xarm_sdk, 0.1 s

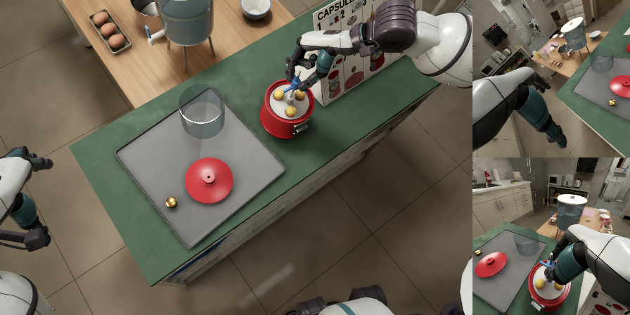R 726 119 205, -27 38 -88, 82 57 -1, 6, tips 21 39 153, 24 76 155, 9 55 79. L 492 696 326, 0 0 -100, -100 0 0, 119, tips 21 13 152, 30 -130 154, 6 -130 154. Camera 271 401 962, 34 -10 -93, -21 -98 3
right.set_servo_cartesian([725.7, 119.3, 204.7, -179.3, -27.9, 124.5])
right.set_gripper_position(41)
right.move_thumb(21.5, 39.4, 152.6)
right.move_index(23.7, 75.7, 154.6)
right.move_middle(8.9, 55.4, 78.7)
left.set_servo_cartesian([492.4, 696.3, 325.6, -180.0, -0.1, -90.0])
left.set_gripper_position(850)
left.move_thumb(21.4, 13.5, 151.9)
left.move_index(29.9, -129.6, 153.6)
left.move_middle(5.7, -130.1, 154.5)

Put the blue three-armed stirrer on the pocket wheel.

right.set_servo_cartesian([725.7, 119.3, 173.7, -179.5, -27.9, 124.5])
right.set_gripper_position(0)
right.move_thumb(22.4, 47.9, 150.5)
right.move_index(24.4, 68.2, 152.1)
right.move_middle(8.9, 55.4, 78.6)
left.set_servo_cartesian([492.5, 696.3, 325.8, -180.0, 0.0, -90.0])
